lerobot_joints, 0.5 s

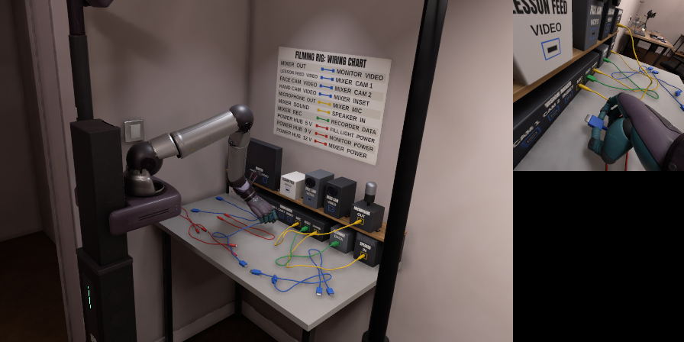R joints 19 70 30 96 70 -58 0, 598 -62 39, 39 5 -92, 8 -100 -3, 7, tips 20 32 107, 18 62 108, 6 45 63, -10 42 57, -20 38 54. Torso joints 789. Base. Camera -594 -1186 858, 66 67 -34, 72 -69 5
{"j1.pos": 18.6, "j2.pos": 70.4, "j3.pos": 30.1, "j4.pos": 95.9, "j5.pos": 69.6, "j6.pos": -58.2, "j7.pos": -0.1, "grip.pos": 7, "thumb_x.pos": 19.9, "thumb_y.pos": 32.1, "thumb_z.pos": 107.0, "index_x.pos": 18.1, "index_y.pos": 62.1, "index_z.pos": 108.3, "middle_x.pos": 6.0, "middle_y.pos": 45.4, "middle_z.pos": 62.8, "ring_x.pos": -10.1, "ring_y.pos": 42.3, "ring_z.pos": 56.8, "little_x.pos": -20.5, "little_y.pos": 37.6, "little_z.pos": 53.7, "t1.pos": 789.2, "forward.pos": 0.0, "left.pos": 0.0, "turn_left.pos": 0.0}

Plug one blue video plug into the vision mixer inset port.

{"j1.pos": 20.3, "j2.pos": 74.0, "j3.pos": 28.7, "j4.pos": 87.3, "j5.pos": 71.4, "j6.pos": -54.7, "j7.pos": -5.6, "grip.pos": 0, "thumb_x.pos": 21.0, "thumb_y.pos": 58.8, "thumb_z.pos": 88.3, "index_x.pos": 24.6, "index_y.pos": 34.4, "index_z.pos": 87.8, "middle_x.pos": 6.0, "middle_y.pos": 45.0, "middle_z.pos": 63.2, "ring_x.pos": -10.5, "ring_y.pos": 41.9, "ring_z.pos": 56.0, "little_x.pos": -19.8, "little_y.pos": 37.6, "little_z.pos": 54.2, "t1.pos": 789.3, "forward.pos": -0.1, "left.pos": 0.0, "turn_left.pos": 0.0}
